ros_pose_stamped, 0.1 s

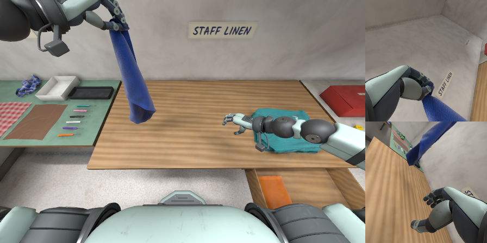R 430 -217 1032, 18 19 -97, 67 70 26, 52, tips 12 7 104, 18 72 105, 3 72 105, -11 73 102. L 514 161 1394, 51 -50 -70, -49 50 -71, 0, tips 11 -40 102, 19 -47 106, 3 -50 106, -11 -41 102. Base. Head 0 55. Camera 129 3 1517, 57 0 -82, 0 -100 0
right_pose: {position: {x: 0.4296, y: -0.2165, z: 1.0316}, orientation: {x: 0.368, y: 0.921, z: 0.121, w: 0.048}}
right_gripper: {position: 0.0520}
right_thumb: {thumb_x: 0.0123, thumb_y: 0.0071, thumb_z: 0.1041}
right_index: {index_x: 0.0178, index_y: 0.0718, index_z: 0.1053}
right_middle: {middle_x: 0.0030, middle_y: 0.0716, middle_z: 0.1049}
right_ring: {ring_x: -0.0110, ring_y: 0.0726, ring_z: 0.1024}
left_pose: {position: {x: 0.5137, y: 0.1614, z: 1.3935}, orientation: {x: -0.353, y: 0.852, z: -0.354, w: 0.152}}
left_gripper: {position: 0.0000}
left_thumb: {thumb_x: 0.0109, thumb_y: -0.0400, thumb_z: 0.1018}
left_index: {index_x: 0.0185, index_y: -0.0466, index_z: 0.1055}
left_middle: {middle_x: 0.0026, middle_y: -0.0496, middle_z: 0.1061}
left_ring: {ring_x: -0.0107, ring_y: -0.0412, ring_z: 0.1021}
base: {forward: 0.0000, left: 0.0000, turn_left: 0.000}
head: {pan: 0.000, tilt: 0.960}

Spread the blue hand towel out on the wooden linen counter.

right_pose: {position: {x: 0.4288, y: -0.2165, z: 1.0318}, orientation: {x: 0.367, y: 0.921, z: 0.121, w: 0.049}}
right_gripper: {position: 0.0525}
right_thumb: {thumb_x: 0.0130, thumb_y: 0.0074, thumb_z: 0.1041}
right_index: {index_x: 0.0178, index_y: 0.0723, index_z: 0.1053}
right_middle: {middle_x: 0.0030, middle_y: 0.0718, middle_z: 0.1049}
right_ring: {ring_x: -0.0110, ring_y: 0.0728, ring_z: 0.1024}
left_pose: {position: {x: 0.5121, y: 0.1612, z: 1.3943}, orientation: {x: -0.353, y: 0.853, z: -0.354, w: 0.154}}
left_thumb: {thumb_x: 0.0159, thumb_y: -0.0604, thumb_z: 0.0907}
left_index: {index_x: 0.0165, index_y: -0.0300, index_z: 0.0982}
left_middle: {middle_x: 0.0039, middle_y: -0.0382, middle_z: 0.1006}
left_ring: {ring_x: -0.0107, ring_y: -0.0418, ring_z: 0.1020}
base: {forward: 0.0154, left: 0.0202, turn_left: -0.001}
head: {pan: 0.000, tilt: 0.957}
